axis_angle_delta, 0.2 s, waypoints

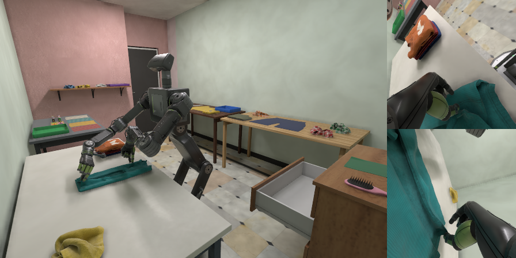R 591 18 829, 53 37 -76, -21 93 31, 12, tips 15 27 124, 15 66 125, 7 44 74, -10 40 66, -21 39 60. L 295 -66 823, 12 31 -94, -11 95 30, 13, tips 15 -27 125, 15 -66 125, 6 -44 74, -10 -40 66, -22 -39 59. Base. Camera 642 1142 1370, -57 -78 -27, -81 59 -2

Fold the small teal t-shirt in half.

right position: -0.2 -1.7 1.4; rotation: -0.70 0.62 -0.35 2.6; thumb: 0.0 0.0 0.0; index: -0.1 0.0 0.0; middle: 0.0 0.0 0.0; ring: 0.0 0.0 0.0; little: 0.0 0.0 0.0
left position: 0.0 0.3 0.8; rotation: -0.97 -0.05 -0.23 3.4; gripper: 1.3; thumb: 0.0 0.0 0.0; index: -0.1 0.0 0.0; middle: 0.0 0.0 0.0; ring: 0.0 0.0 0.0; little: 0.0 0.0 0.0
base: 0.0 0.0 0.0
